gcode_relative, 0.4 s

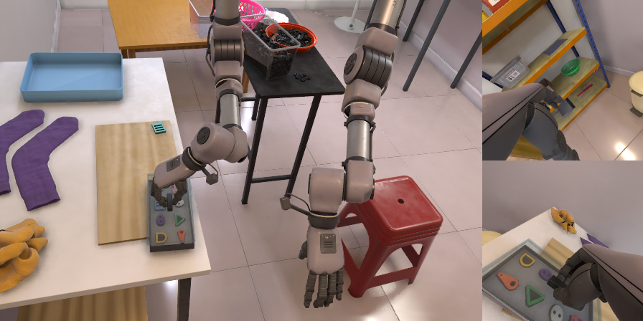R 373 -337 67, 0 0 -100, 10 -99 0, 8, tips 15 35 124, 21 58 125, 5 58 125, -12 43 56, -28 40 51. L 622 -23 104, 0 0 -100, -100 0 0, 96, tips 15 12 123, 26 -105 124, 5 -106 125, -16 -106 122, -40 -102 103. Base. Camera 1082 -308 916, -71 14 -69, 8 99 12

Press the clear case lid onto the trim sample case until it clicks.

T1 G91 G1 X0.6 Y1.2 Z-1.7 A-0.3 B-0.1 C0.0 S0.0
